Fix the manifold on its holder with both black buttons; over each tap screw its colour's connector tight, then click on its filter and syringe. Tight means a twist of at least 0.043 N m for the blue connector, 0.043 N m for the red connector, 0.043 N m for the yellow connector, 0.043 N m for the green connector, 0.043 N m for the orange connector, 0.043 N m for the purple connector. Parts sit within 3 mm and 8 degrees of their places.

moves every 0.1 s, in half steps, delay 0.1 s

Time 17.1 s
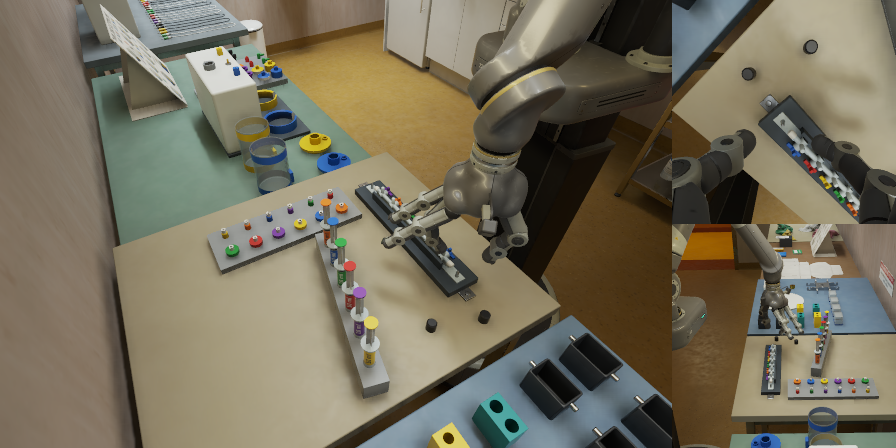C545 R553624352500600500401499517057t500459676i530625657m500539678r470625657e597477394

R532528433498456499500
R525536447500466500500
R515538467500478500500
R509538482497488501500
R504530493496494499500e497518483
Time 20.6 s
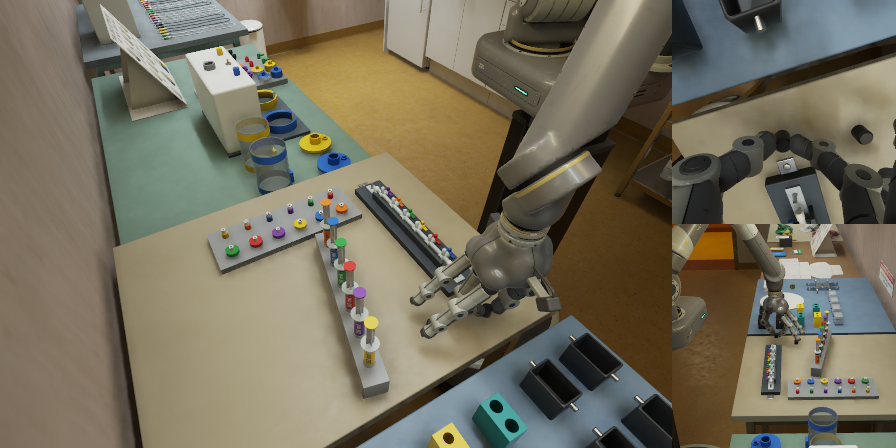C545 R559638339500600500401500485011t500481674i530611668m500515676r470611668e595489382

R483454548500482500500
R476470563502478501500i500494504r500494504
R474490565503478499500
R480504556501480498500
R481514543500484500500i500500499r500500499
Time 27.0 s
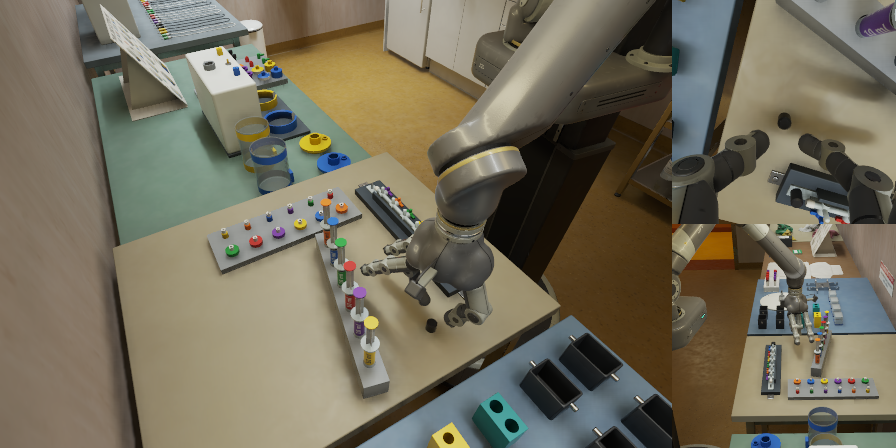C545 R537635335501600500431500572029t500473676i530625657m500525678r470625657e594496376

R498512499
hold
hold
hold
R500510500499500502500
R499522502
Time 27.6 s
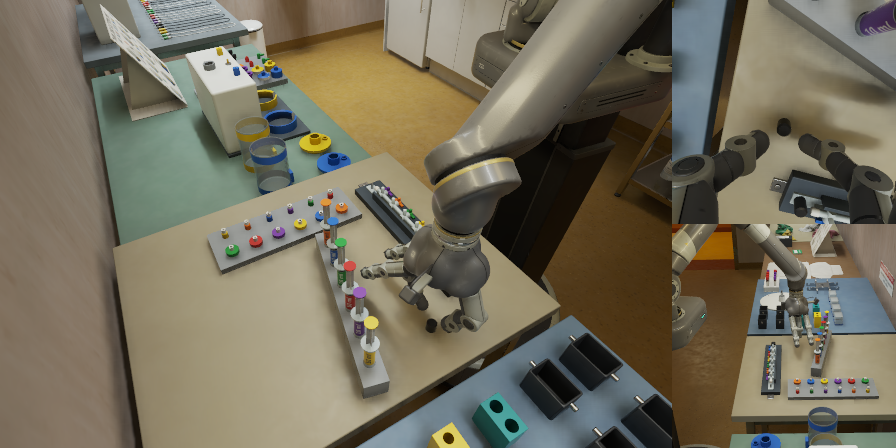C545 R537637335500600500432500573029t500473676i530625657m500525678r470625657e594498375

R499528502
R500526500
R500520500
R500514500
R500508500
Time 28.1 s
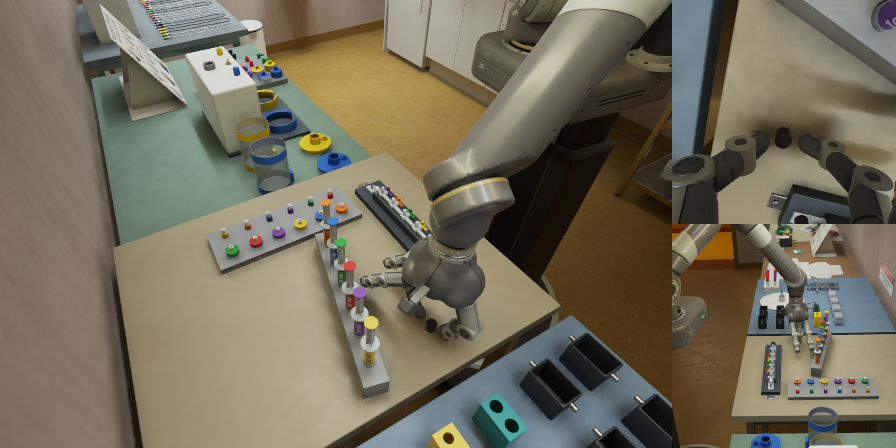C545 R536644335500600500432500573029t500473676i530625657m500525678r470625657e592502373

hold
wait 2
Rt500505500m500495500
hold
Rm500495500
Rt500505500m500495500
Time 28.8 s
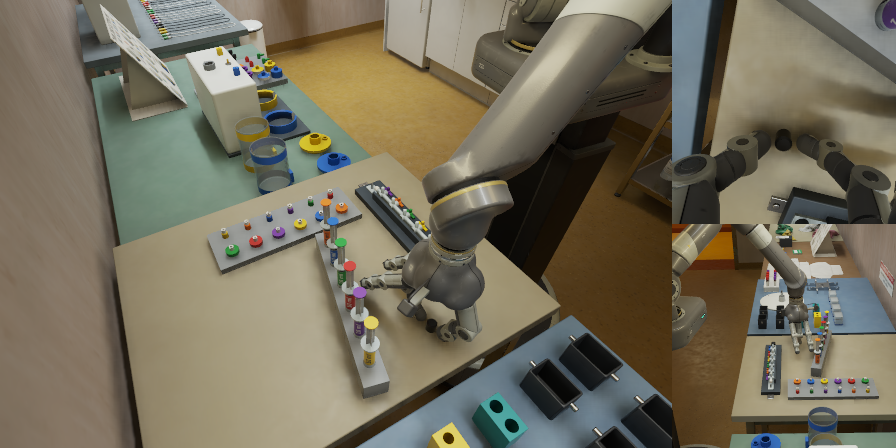C545 R536644335500600500432500573022t500476676i530625657m500521678r470625657e592502372

Rt500505500m500495500
Rm500495500
Rt500501500m500499500
Rt500510496i500496503m500484493r500496503
Rt500520491i500493506m500469484r500493506
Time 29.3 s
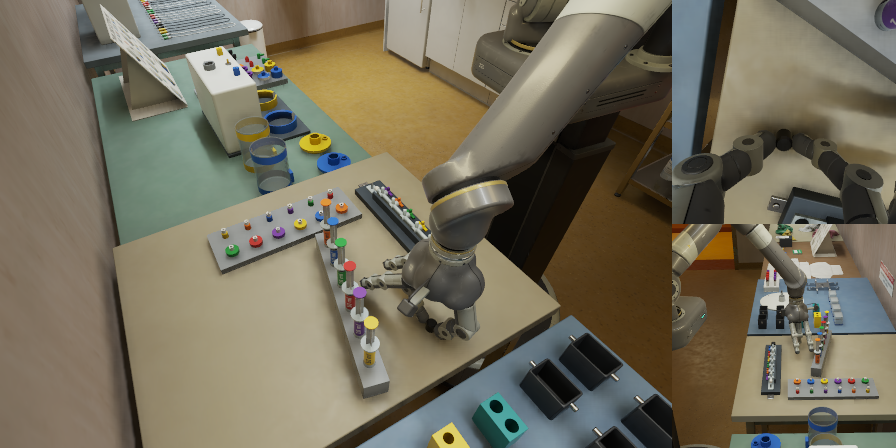C545 R536644335500600500432500573015t500480676i530625657m500518679r470625657e592502372

Rt500527486i500493506m500460476r500493506
R499490502t500526487i500492506m500461478r500492506
R499474502i500492506m500461478r500492506
R500456507500504500500i500492506r500492506
R498440518500510500500i500492505r500492505e522462521
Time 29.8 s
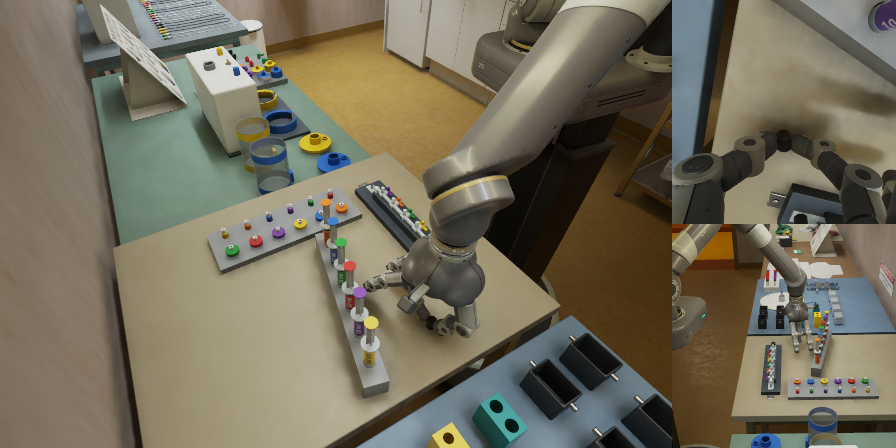C545 R536640336500600500433500574011t500482675i530613666m500516677r470613666e593498375

R491436539500522500500i500492505r500492505e522454529
R484440571500538500500i500492505r500492505e515452536
R478456596500550500500i500492505r500492505
R476476609500558500500
R475492615501562498500
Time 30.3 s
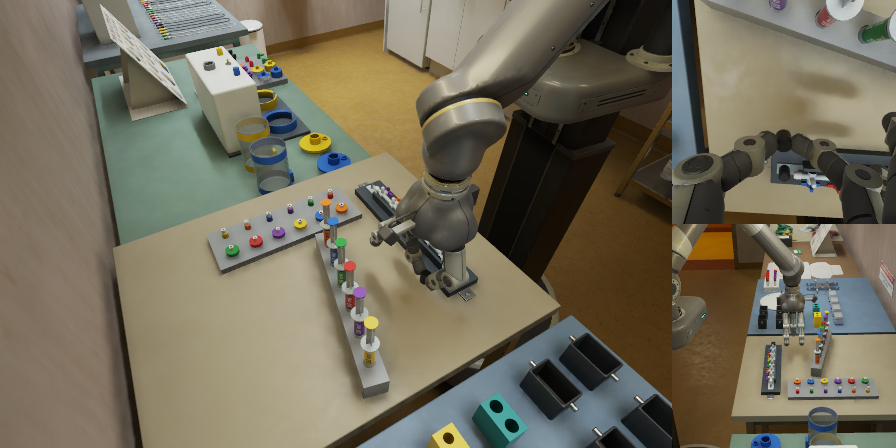C545 R533626351499600499456501590011t500482675i530602673m500516677r470602673e597488382

R474500617501564498500
R474502617503564499500
R475500618503562499500
R475500618502562501500
R474500617502564501500
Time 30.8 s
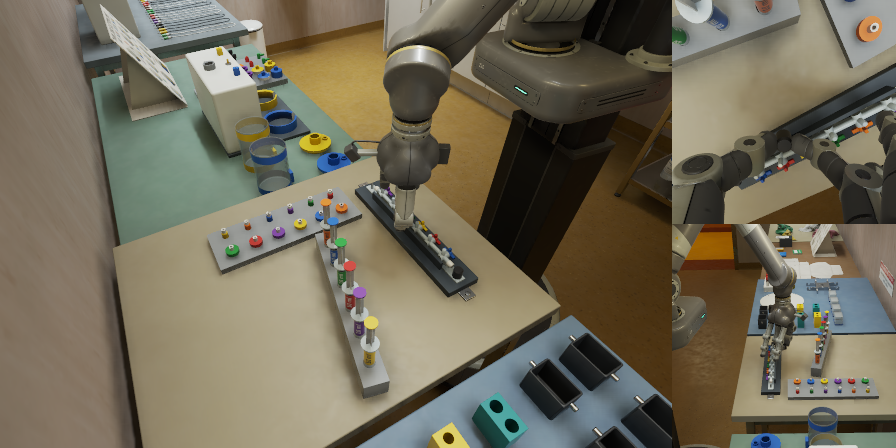C545 R526625383500600499516501599011t500482675i530599675m500516677r470599675e592482388

R474500612501560498500e467506502
R476504606501556498500e462510499
R480510597502552501500
R483514584502546501500
R486522565502534501500
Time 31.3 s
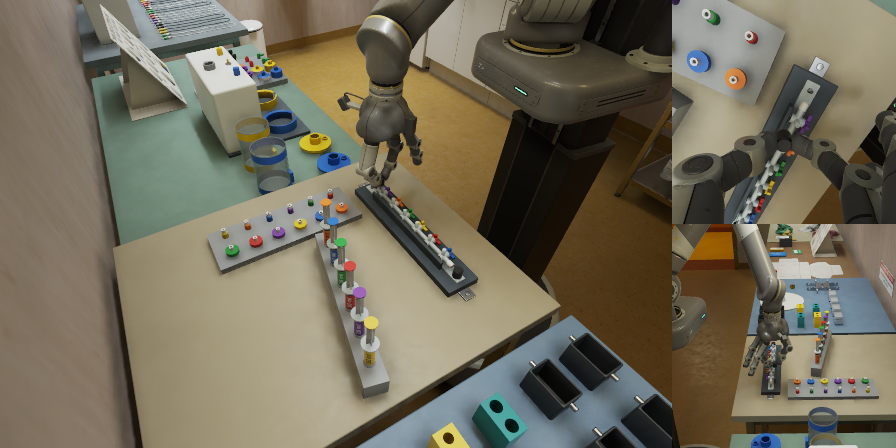C545 R520626414500600499567501574011t500482675i530599675m500516677r470599675e581483390

R490530544503524499500
R494532524500514500500
R498528511
R501518503502500501500
hold
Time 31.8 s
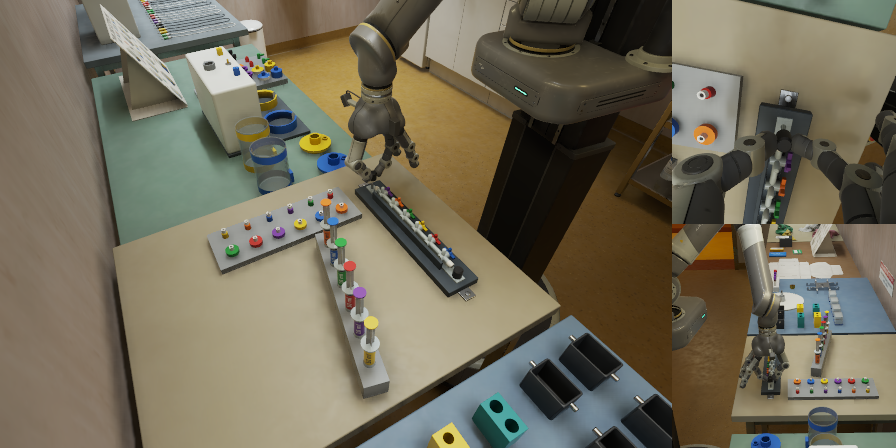C545 R517634425500600500581501559011t500482675i530599675m500516677r470599675e570489389

hold
R499500502
hold
R500500500501500498500
R498502499503500495500
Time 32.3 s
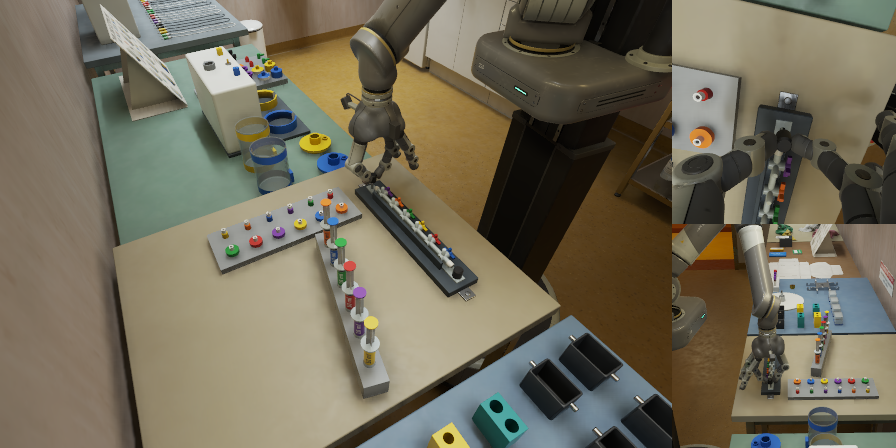C545 R517635425499600501581500559011t500482675i530599675m500516677r470599675e570490388

R496504499503500495500
R496506499502500494500
R498506499502500494500
R500508500
R500510500
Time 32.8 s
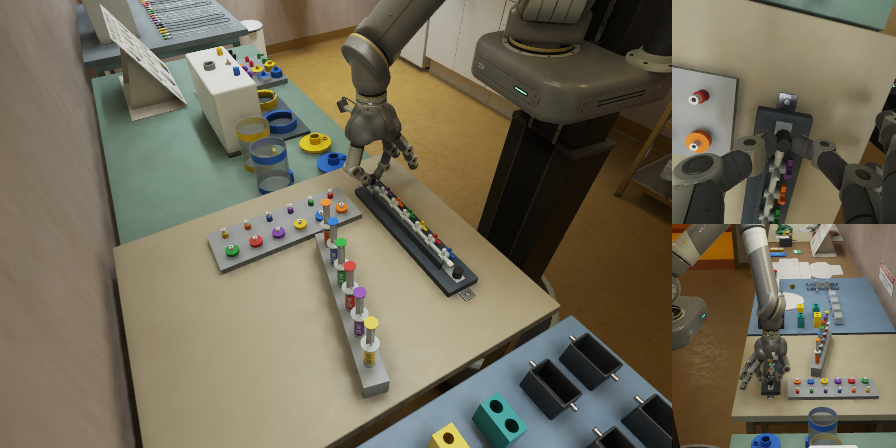C545 R517636424505600503580495559011t500482675i530599675m500516677r470599675e568493386

R500510500
R500510500
R500510500
R500510500
R500510500
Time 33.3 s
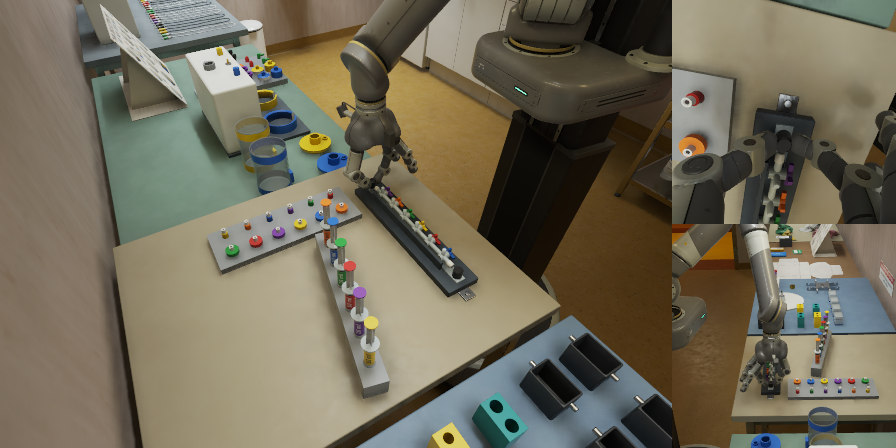C545 R517639424505600503580494559011t500482675i530599675m500516677r470599675e567495385

R500512500
R500514500
R502516501
R502520501
R502524501
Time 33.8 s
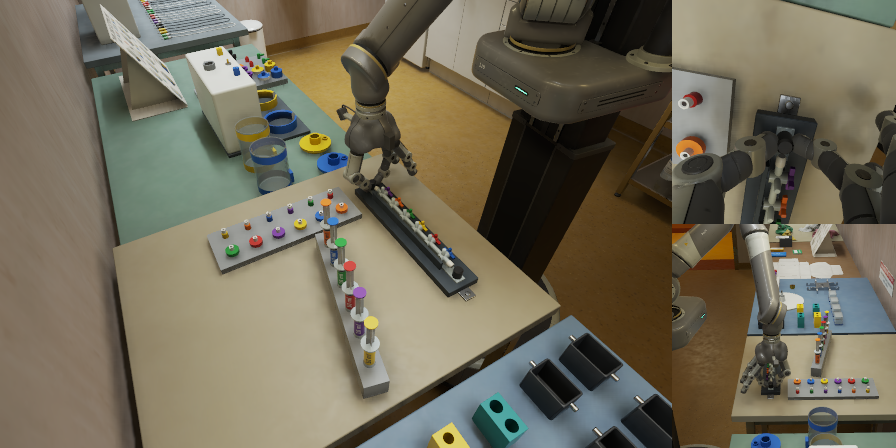C545 R517640424504600503581495559010t500483674i530599675m500516677r470599675e565496385

R502526501
R502524501
R500500500
hold
hold
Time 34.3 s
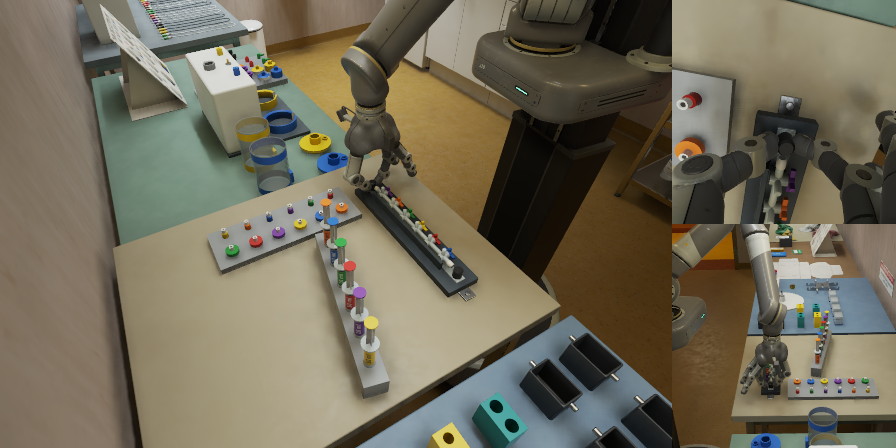C545 R517640424504600503580495559010t500484673i530599675m500517677r470599675e566496385

hold
hold
hold
R501500503t500521491i500500499m500462480r500500499
R501498503t500516494m500470486
R502496501t500512496i500499500m500477490r500499500
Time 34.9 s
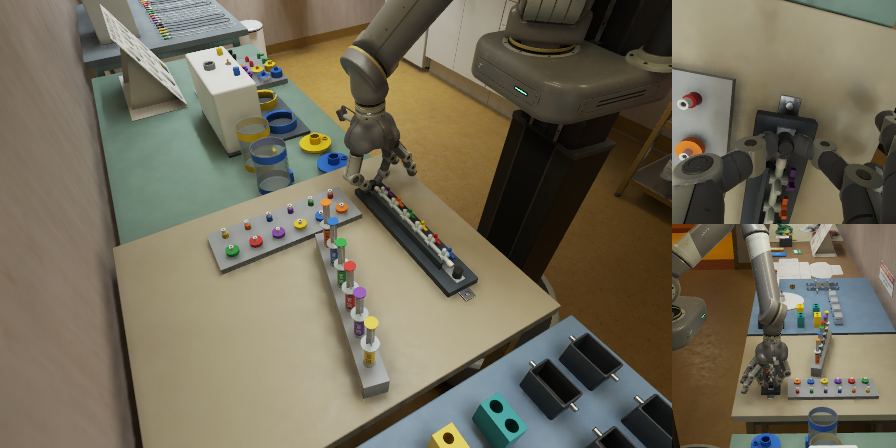C545 R517640424505600503580494559010t500483674i530598675m500517677r470598675e565496385

R502494501t500509497i500496502m500482493r500496502
Rt500508497m500485494
Rt500507498i500497501m500487495r500497501
Rt500506498m500489496
Rt500505498m500490496
Rt500504499m500493497
R499496502500502500500t500501500m500497499
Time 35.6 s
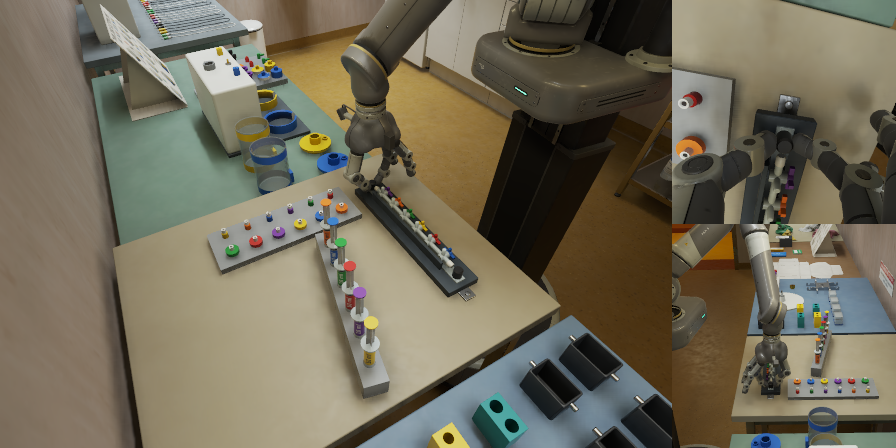C545 R517640424504600503580495559012t500481675i530594676m500517678r470594676e566495385

Rt500499500m500501500
Rt500498500m500502500
R500494500t500497499m500503499
R500480500t500497499m500503499
R500466500t500498500m500502500
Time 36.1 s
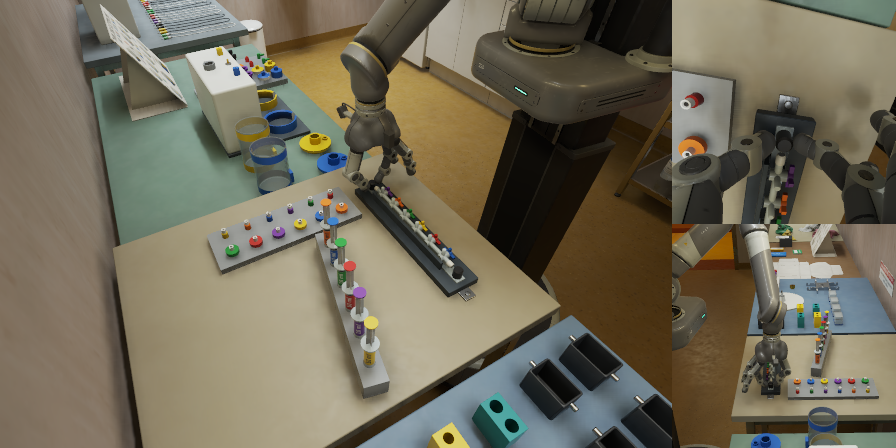C545 R517637424504600503581495558019t500478675i530594676m500521678r470594676e567494386

R491448496500490500500i500514493m500502500r500514493
R476438489500474500500t500498501i500520489r500520489
R457448481498454499500i500522487r500522487
R442464476497436498500i500516489r500516489
R431478474496428499500i500511491r500511491
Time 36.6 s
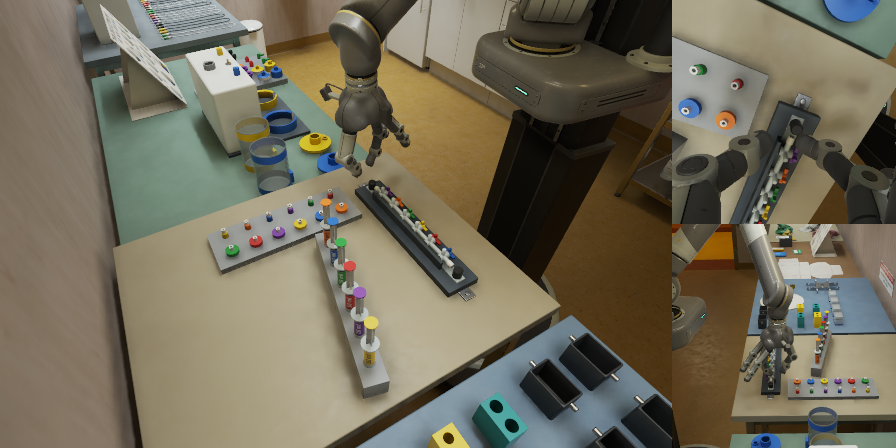C545 R510625421504600503563495578023t500476676i530616664m500522678r470616664e572486391

R428488472496426499500
R430494471497424501500i500505496r500505496
R430500471497424501500r500503497
R430500471496426502500r500504496
R429500473494426501500
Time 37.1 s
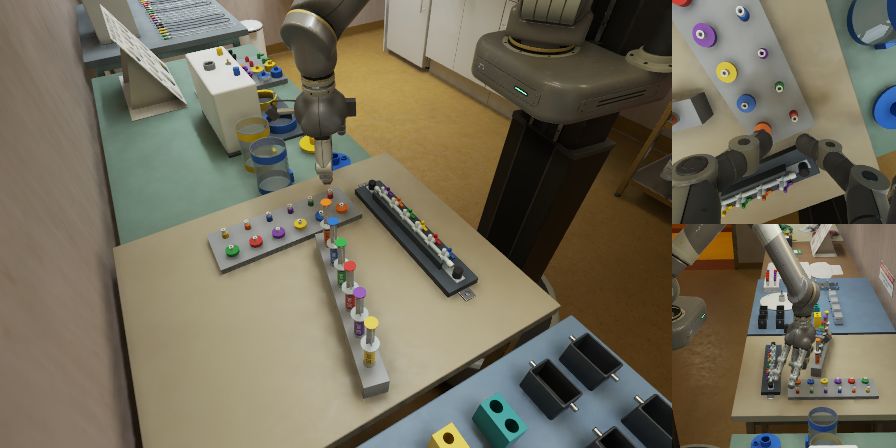C545 R488622413502600502487498599023t500476676i530624657m500522678r470623658e558486399

R432500472496426502500
R432502472496428502500
R435506472497430501500
R437510476497434501500
R445518478498440503500
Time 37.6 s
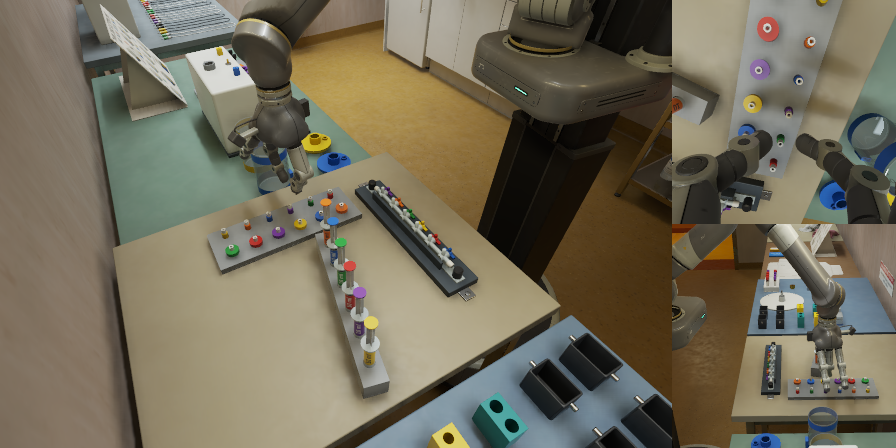C545 R469624405502600501426501567023t500476676i530625657m500522678r470625657e545492405

R454524482498450503500
R464530486499460502500
R473536490499472502500
R486534493499484502500e482526495
R495524497
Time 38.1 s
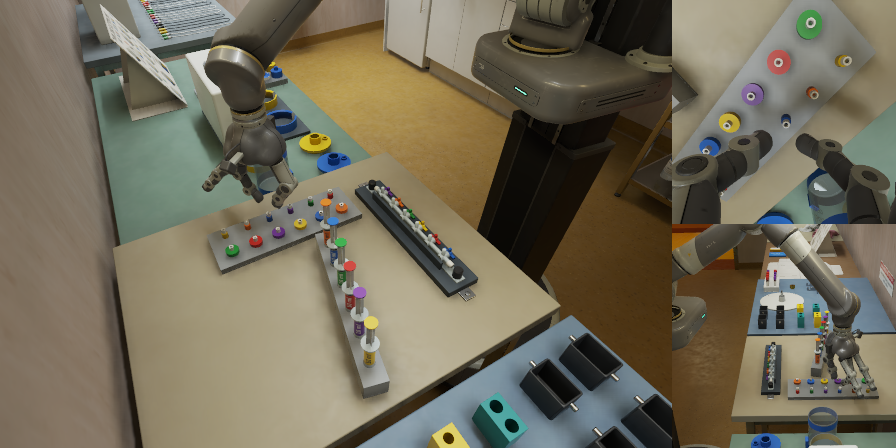C545 R460631402500600500408500539023t500476676i530625657m500522678r470625657e537499407

R500512500
hold
hold
hold
R499512497500498500500
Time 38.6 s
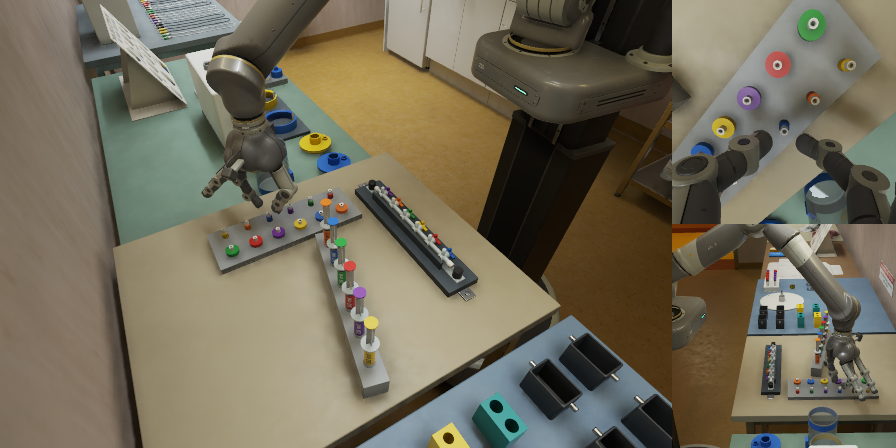C545 R460634401500600500408500538023t500476676i530625657m500522678r470625657e536501406

R498522496
R497526498
R498526499
R500522500
R500514500
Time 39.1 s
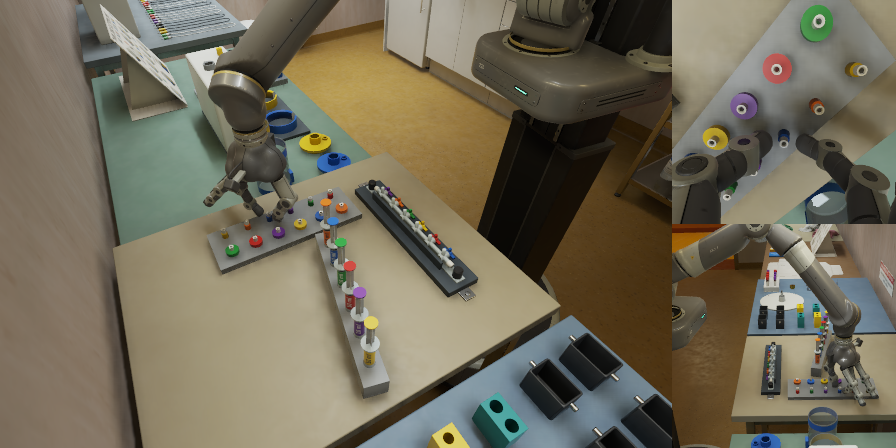C545 R459640401500600500407500537023t500476676i530625657m500522678r470625657e533505406

hold
hold
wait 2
Rt500505500m500495500
hold
Rm500495500
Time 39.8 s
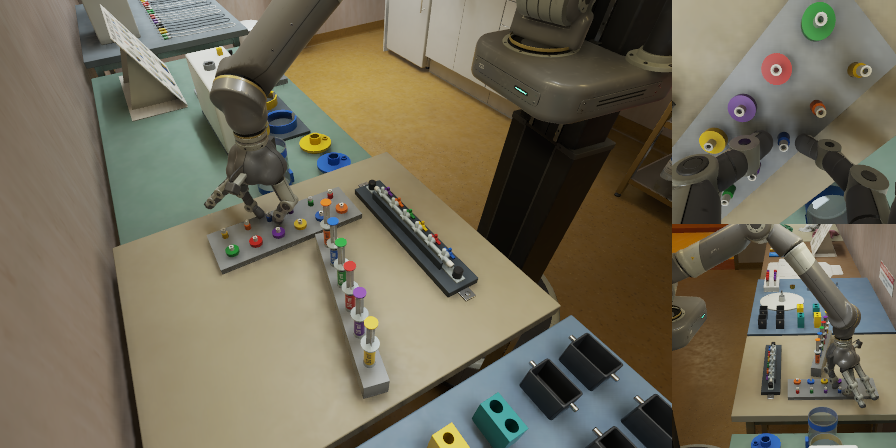C545 R459641401500600500407500537019t500478676i530625657m500520678r470625657e533506406

Rt500505500m500495500
Rt500505500m500495500
Rm500495500
Rt500501500m500499500
Rt500503498i500497502m500494497r500498502
R500502500t500506497i500493506m500490495r500493506
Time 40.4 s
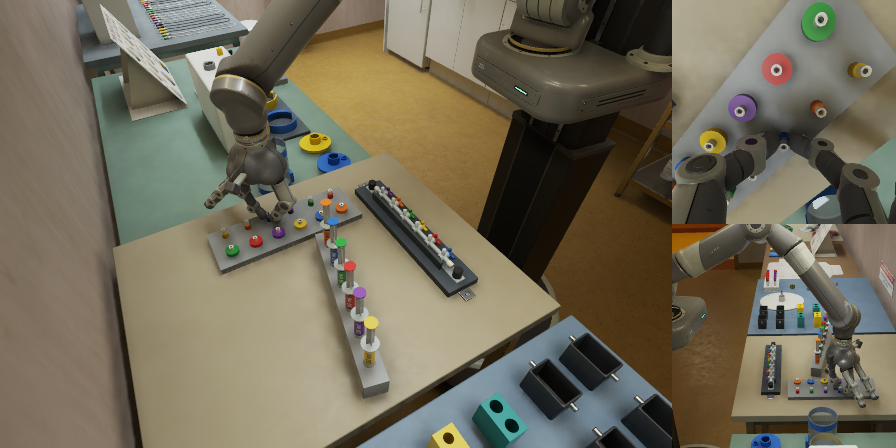C545 R459641401500600500407500537009t500483676i530625657m500515679r470625657e533506406

Rt500507497i500493506m500488495r500493506
R500492500i500492506m500490496r500492506
R500476500i500492506r500492506
R500454500500498500500i500492506r500492506
R503434499500496500500i500492505r500492505
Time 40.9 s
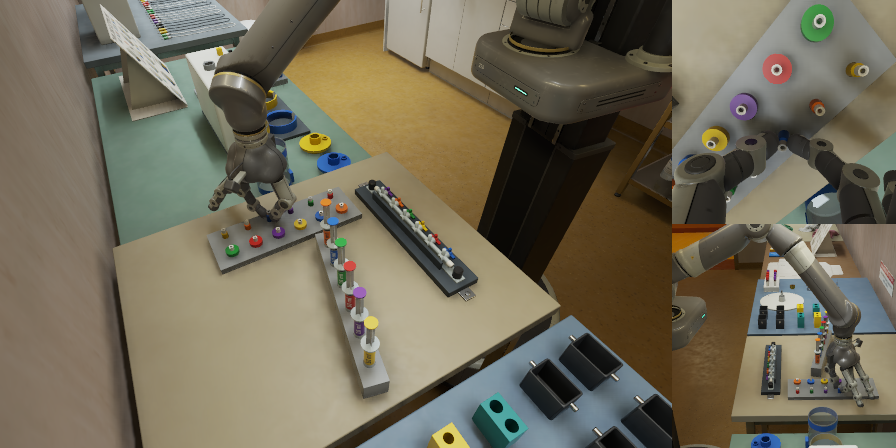C545 R459638401500600500407500537007t500483675i530614666m500514677r470614665e535503406

R508418498500492500500t500507497i500492505r500492505
R518402495500482500500i500492505r500492505
R534398489499468497500i500492505r500492505
R551404481499450497500i500493504r500492504
R564426475501436498500
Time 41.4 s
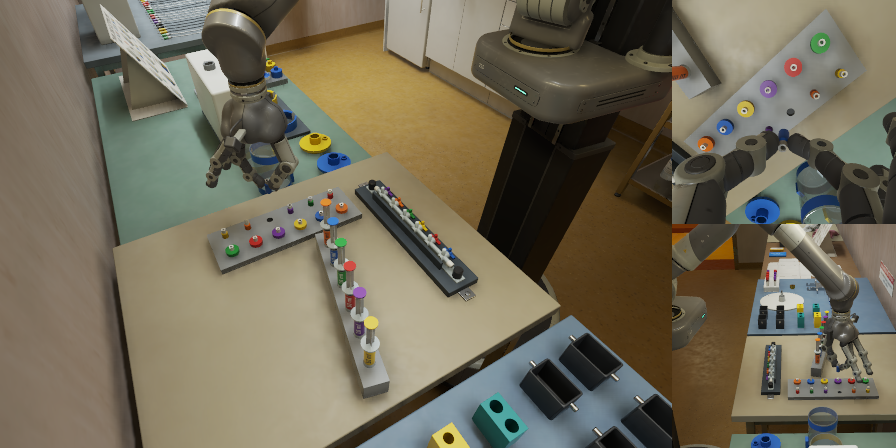C545 R465613399500600499402500518007t500483675i530602674m500514677r470602673e547485412

R572452473501428498500r500495502
R575476473499426497500
R574492472499426497500i500498501r500497501
R574500472499426497500e533474512
R575500473499426497500
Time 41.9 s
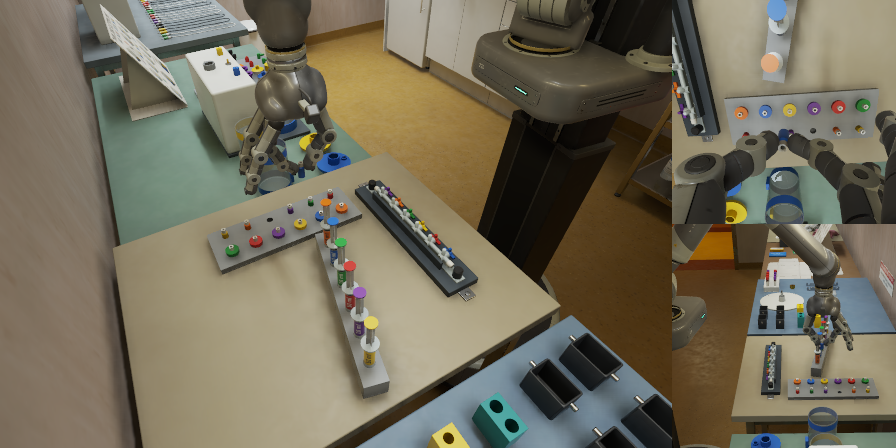C545 R485603391501600499413500450007t500483675i530598675m500514677r470595676e559473419

R575500473498428499500
R574500474498428499500
R572500473498428499500
R574500472498428499500
R575500473498428499500
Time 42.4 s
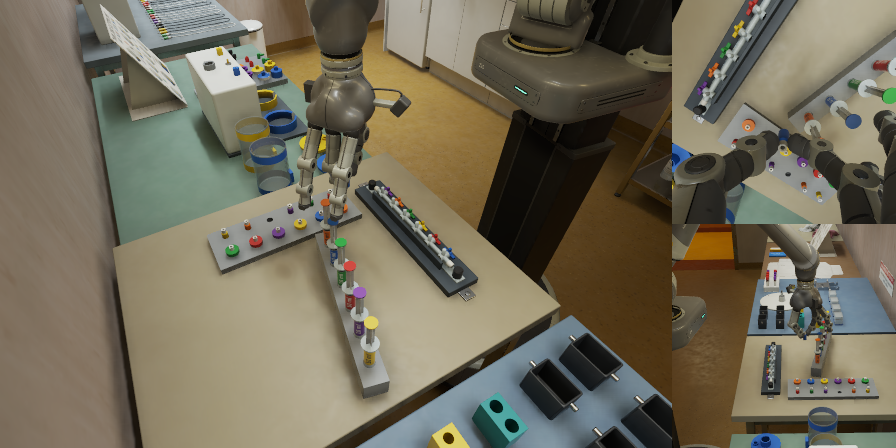C545 R504603384502600499461499408007t500483675i530597676m500514677r470594676e566468423

R572500473498426499500
R574500472498426499500
R574500472498428499500
R575504473498428499500
R574510474496428499500
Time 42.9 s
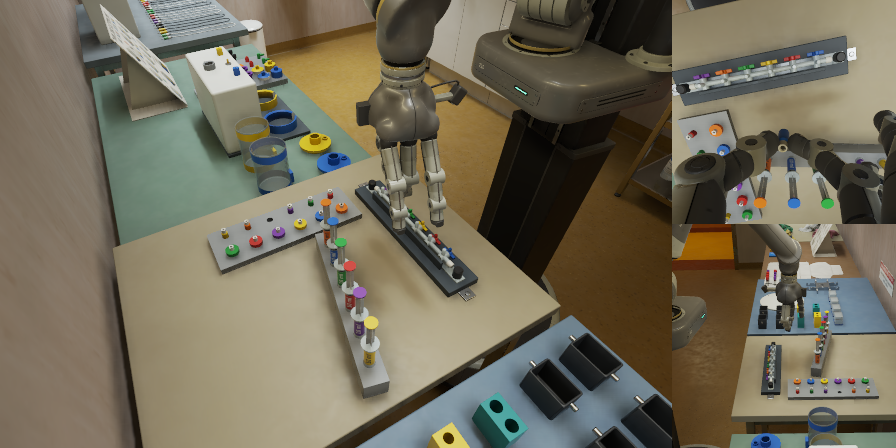C545 R527604376503600499538498408007t500483675i530597676m500514677r470594676e573464427

R570524474496430499500
R567542475498434499500
R556556480498446499500
R539566485497462501500
R524566492498476499500e477528459
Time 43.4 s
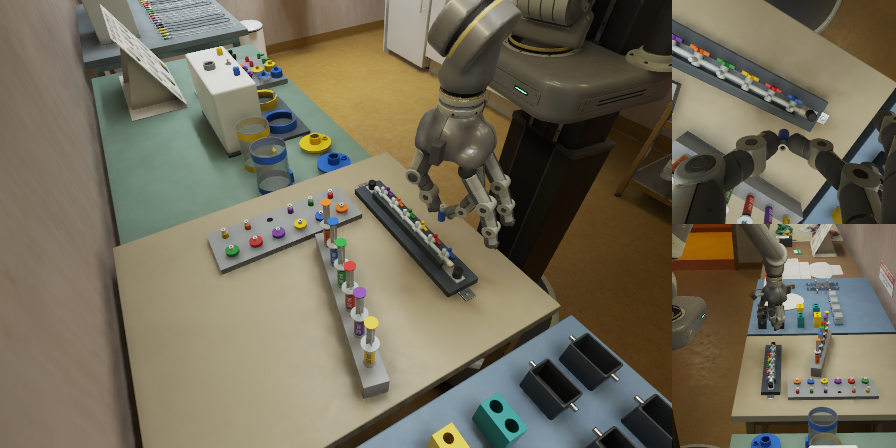C545 R544612369504600499582496443007t500483675i530597676m500514677r470594676e572466423

R512556496498490499500e479526462
R504544498
R501532503500498500500
R499518502
R500506500
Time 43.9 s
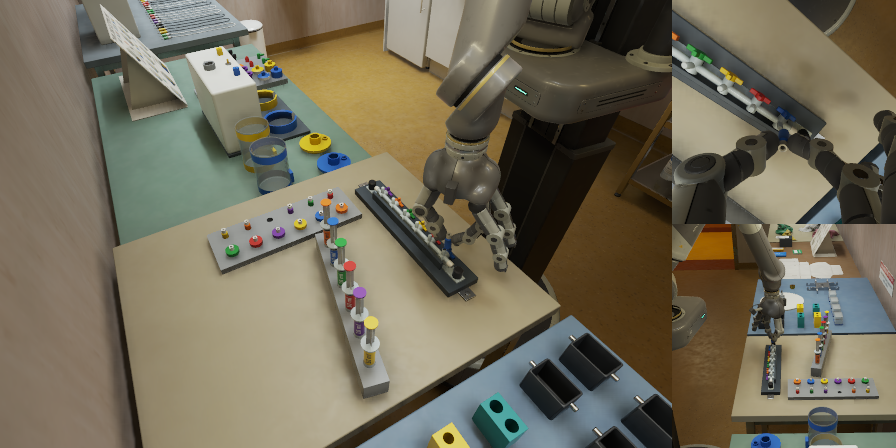C545 R547627368504600499588496454007t500483675i530597676m500514677r470594676e566472414

hold
hold
hold
R499500502501502503500
R499502502501502506500
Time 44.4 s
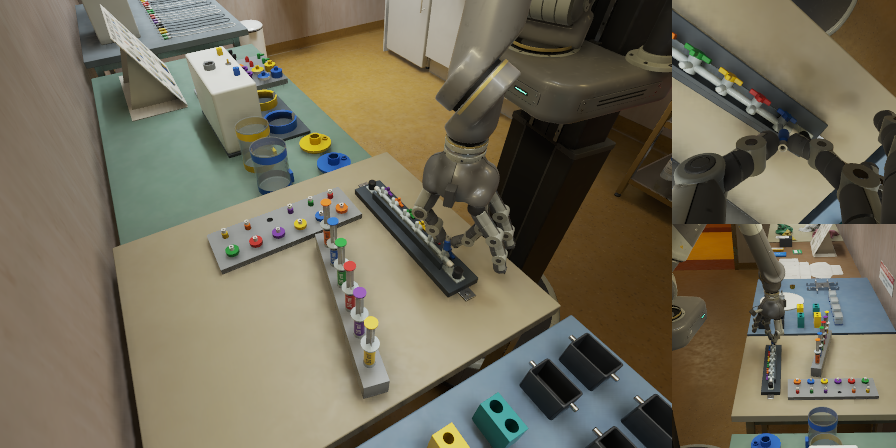C545 R547628368504600499588496453007t500483675i530597676m500514677r470594676e566473413

R500502500502500508500
R502502501502498511500
R501504503503500509500
R499506502
R500508500
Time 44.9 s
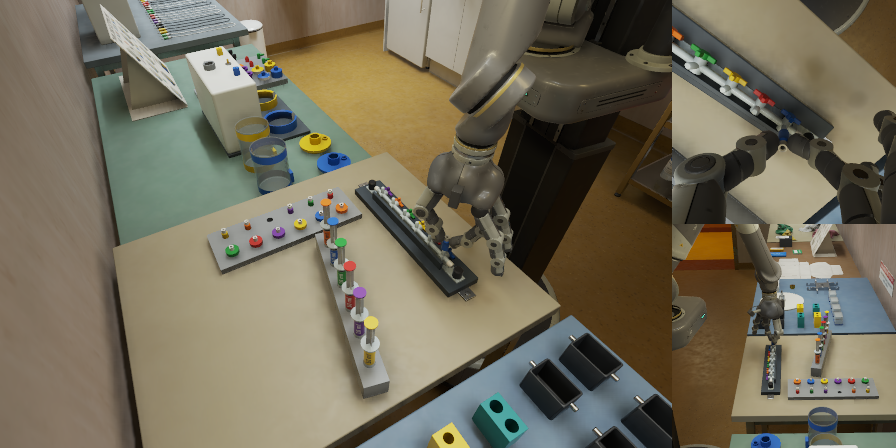C545 R547629369497600501588503453007t500483675i530597676m500514677r470594676e571472410

R500508500
R500498500
hold
hold
R500500500
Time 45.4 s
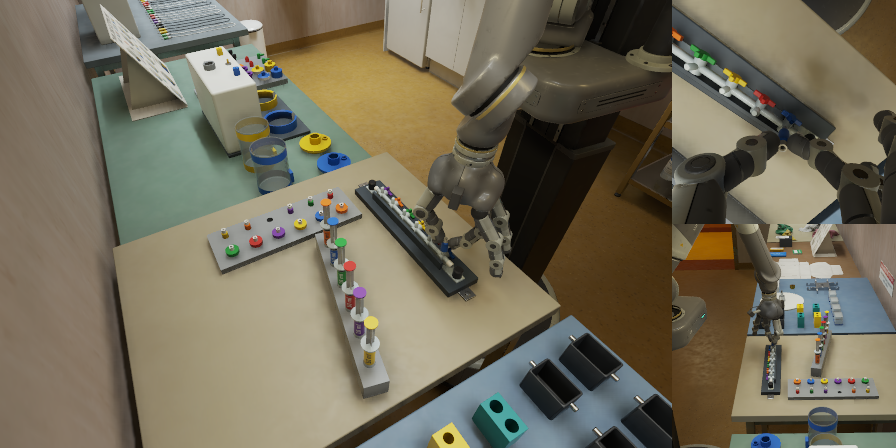C545 R547629369496600501588504453006t500484675i530597676m500513677r470594676e571473409

hold
hold
R500500500500526500500t500505498i500499500m500492497
R500502500500558500500t500503499m500495498r500501500
R501502498498584499500t500504499m500494498r500502500
R499502497498600499500t500505498i500499500m500491497r500501500
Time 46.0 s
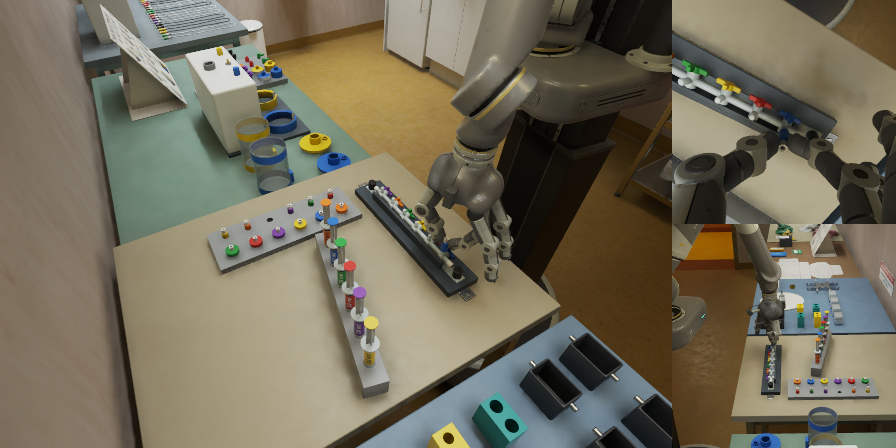C545 R547629369497600502576504435006t500484675i530596676m500514677r470595676e572473408

R498502499499608497500t500507497m500490496
R498502499499610497500t500508497m500488495r500499500
R498502499500608500500t500509497m500486495
R500502500499608502500t500510497m500485494e534506477
R499502502499610502500
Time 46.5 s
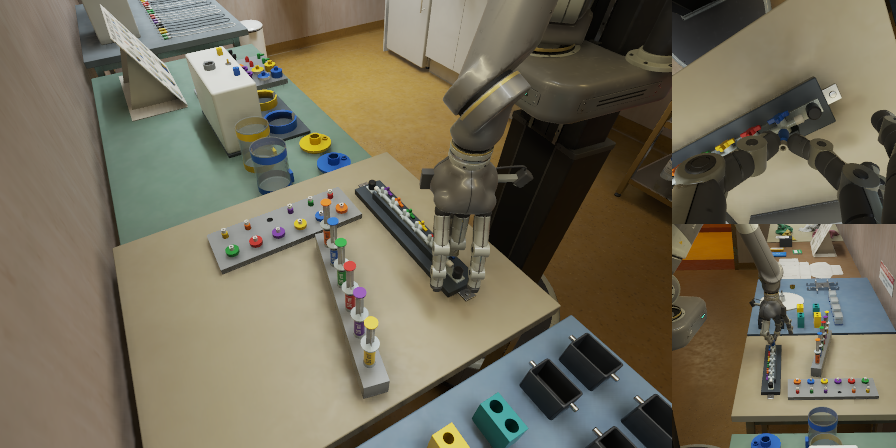C545 R547629368500600502473502404006t500484675i530595676m500513677r470595676e580474401

R499502502500610500500
R497502501498608499500t500509496r500499500
R499502502499608502500
R499502502499610502500e541510474
R499502502499610502500
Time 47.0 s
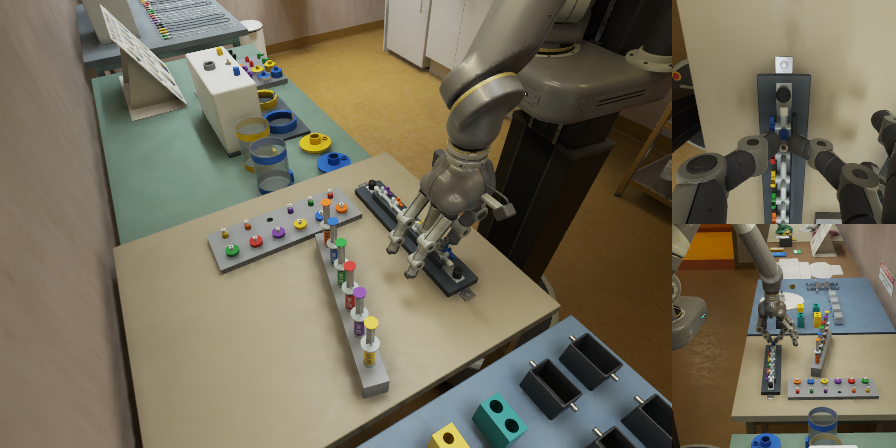C545 R547629368501600501406501467005t500485675i530595676m500513677r470594676e587475397

R501502503499608502500
R501502503502608501500
R501502503502608501500
R502502501502608501500
R502502501500608500500
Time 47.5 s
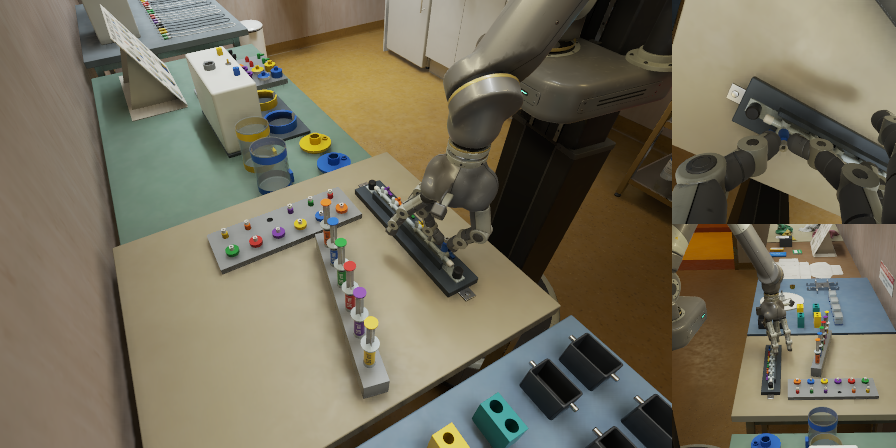C545 R547629369500600500433500574005t500485675i530595676m500513677r470594676e602481389

R502504501500608500500e554532469
R502502501500610500500
R502502501500602500500
R502502501500560500500
R503502499500518500500
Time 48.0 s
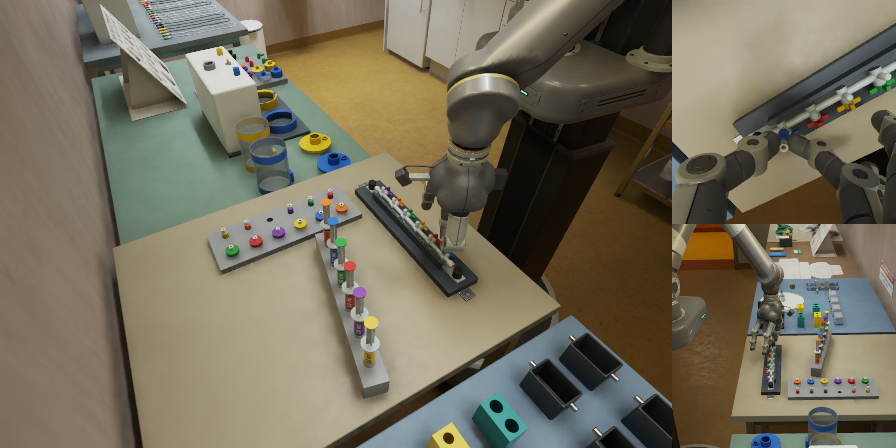C545 R547630369500600500520500598005t500485675i530595676m500513677r470594676e613488382

hold
hold
R500500500500500500500
hold
hold
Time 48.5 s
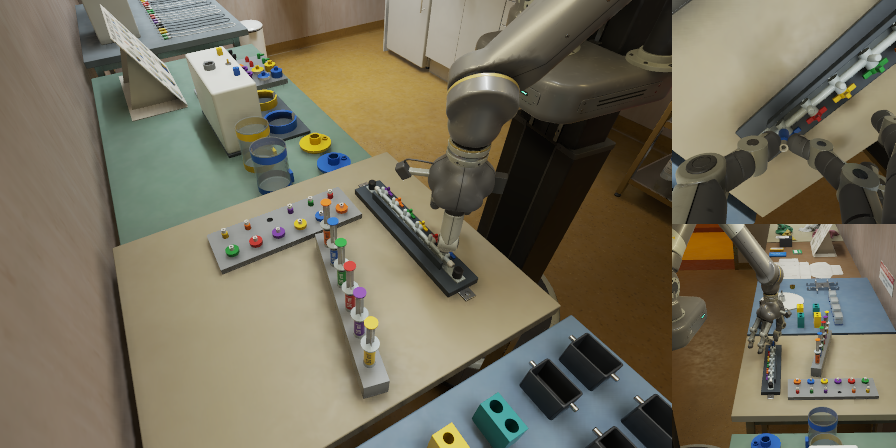C545 R547630369500600500529500596005t500485675i530595676m500513677r470594676e614489382

hold
R500500500500500500500
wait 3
R503500499500498500500t500506498m500489496
R503500499500490500500t500502500m500497499
R503498499500468500500t500499500m500501500
R501498498500444500500t500498500m500502500
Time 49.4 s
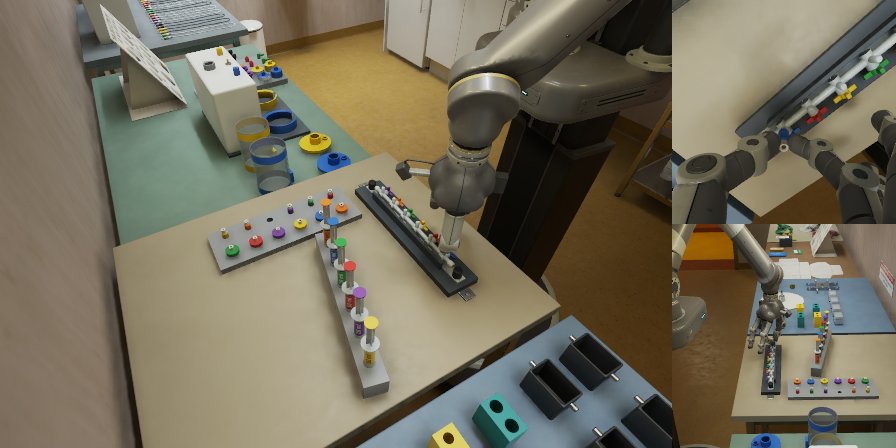C545 R547629369500600500526500597006t500485675i530595676m500514678r470594676e614489382

R500498500500418500500t500497500m500502500
R499496502500398500500
R499496502500392500500t500499500i500502499r500502499
R500498500500392500500t500499500i500515492m500501500r500516492
R500500500500392500500t500498500i500517491m500501500r500520489
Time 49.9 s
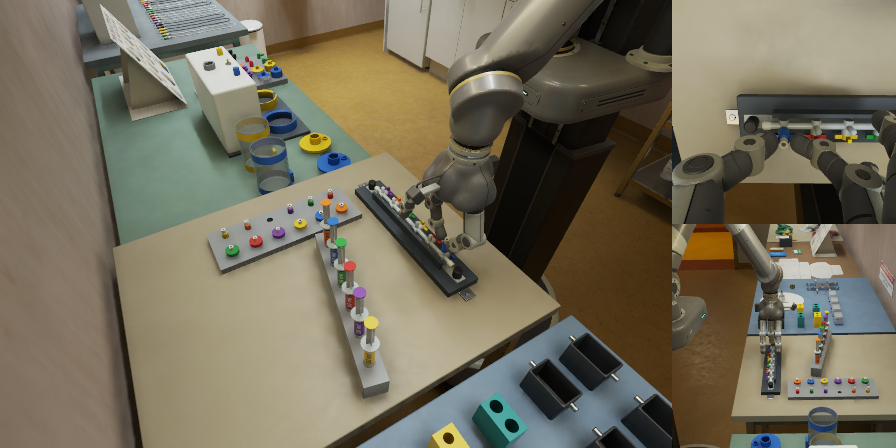C545 R547629369500600500439500579012t500482675i530596675m500517678r470595675e601479390

R498500499500392500500i500516490m500501500
R498500499500392500500i500515489m500501500r500516489
R500500500500392500500t500499501i500513490e464488522
R500498500501392498500r500508493
R500500500501392498500i500505496r500503497
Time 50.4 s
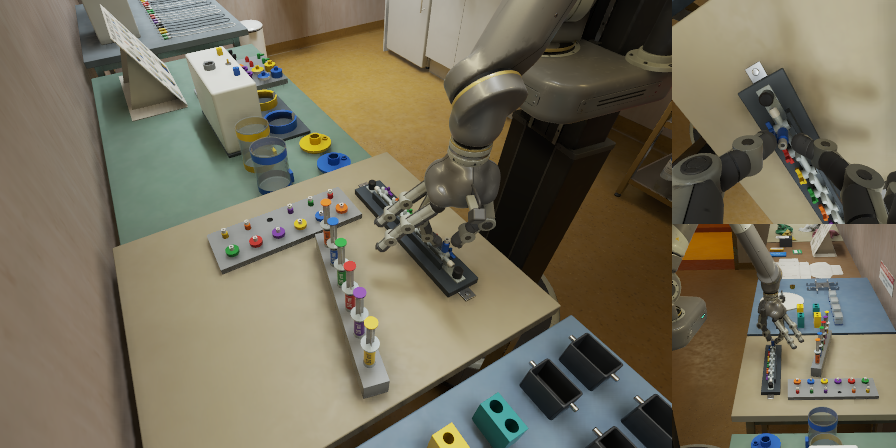C545 R547629368500600500401500485015t500480676i530621660m500518678r470622659e589475397

R500500500500392500500r500502498
R500500500500392500500r500503497
R502500501500394500500
R500498500500394500500r500505496
R500498500500392500500
